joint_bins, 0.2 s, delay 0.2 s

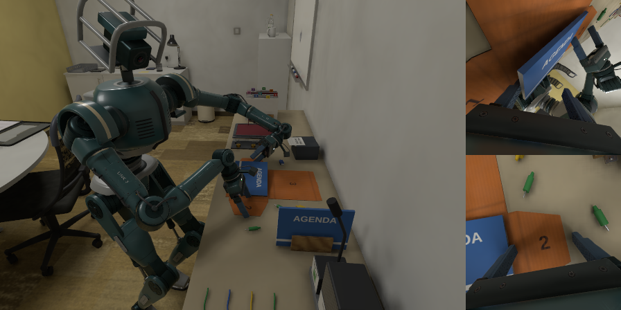R joints 52 9 -73 97 -147 90 56, 453 49 798, 38 12 -92, 33 -94 2, 110. L joints 51 61 -67 73 -44 98 5, 383 290 846, -43 -79 -44, 21 -56 80, 78. Torso joints 348. Base. Camera 762 -697 1435, -39 79 -47, 90 43 -2

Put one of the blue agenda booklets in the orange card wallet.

128 128 128 128 128 128 128 255 130 129 127 129 124 128 133 233 128 128 128 128
